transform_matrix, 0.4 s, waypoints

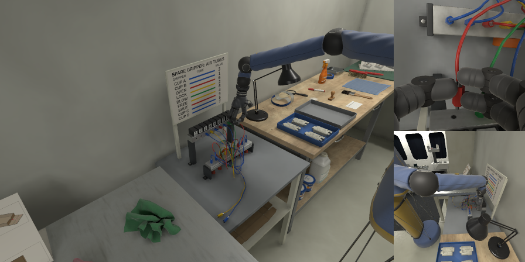R 921 -302 192, 0 19 -98, 9 98 19, 1, tips 0 -14 159, 15 7 161, -15 13 161. Base. Camera 176 684 941, 63 -55 -54, -69 -72 -7
matrix: -0.996 0.091 0.002 0.921 0.090 0.978 0.190 -0.302 0.016 0.189 -0.982 0.192; gripper: 0.001; thumb: 0.000 -0.014 0.159; index: 0.015 0.007 0.161; middle: -0.015 0.013 0.161
base: 0.000 0.000 0.000

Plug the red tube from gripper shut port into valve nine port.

matrix: -0.995 0.082 0.055 0.926 0.090 0.979 0.182 -0.305 -0.039 0.186 -0.982 0.192; gripper: 0.000; thumb: 0.000 -0.001 0.151; index: 0.015 -0.004 0.154; middle: -0.015 0.001 0.155
